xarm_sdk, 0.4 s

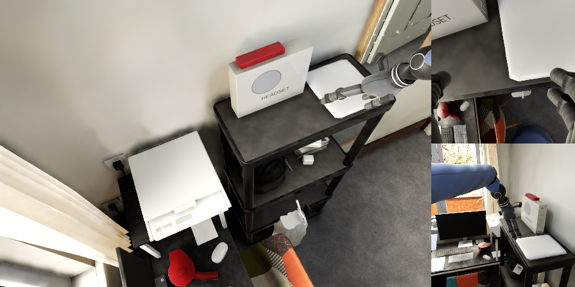R 848 -152 353, 45 18 -87, -21 -93 -30, 136, tips 0 -83 177, 15 74 178, -15 77 178. Camera 436 392 1080, 52 -12 -84, -38 -92 -10
arm.set_servo_cartesian([847.5, -152.2, 352.6, -160.8, -22.6, -20.5])
arm.set_gripper_position(760)
arm.move_thumb(0.0, -83.3, 176.7)
arm.move_index(15.2, 74.1, 178.0)
arm.move_middle(-15.2, 76.7, 178.0)

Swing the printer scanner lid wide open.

arm.set_servo_cartesian([814.7, -86.9, 352.0, -145.3, -18.0, -35.8])
arm.set_gripper_position(611)
arm.move_thumb(0.0, -68.9, 177.0)
arm.move_index(15.2, 62.2, 178.1)
arm.move_middle(-15.2, 64.2, 177.9)
